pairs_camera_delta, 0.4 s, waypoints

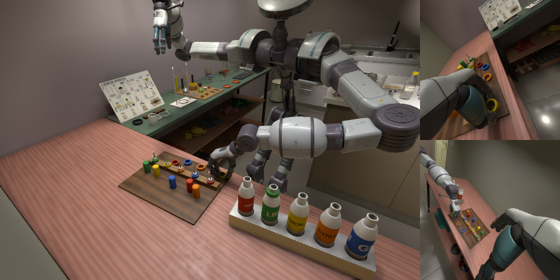R -222 -459 1080, 4 85 52, -11 52 -85, 119, tips 21 -14 152, 30 130 154, 6 130 155. L 57 150 983, 4 86 52, 90 19 -38, 31, tips 21 -32 153, 34 -84 155, 9 -83 154. Base. Camera 677, -4 -85 -52

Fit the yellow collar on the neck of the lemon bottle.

R: position x=+0 y=+0 z=+0 thumb thumb_x=+0 thumb_y=+0 thumb_z=+0 index index_x=+0 index_y=+0 index_z=+0 | L: position x=+34 y=-37 z=-65 rotation rx=-0.3 ry=-5.5 rz=-3.3 grip=-15 thumb thumb_x=+2 thumb_y=-13 thumb_z=-3 index index_x=-1 index_y=+7 index_z=-2 middle middle_x=+0 middle_y=+4 middle_z=-1 | base forward=+0 left=+0 turn_left=+0.0
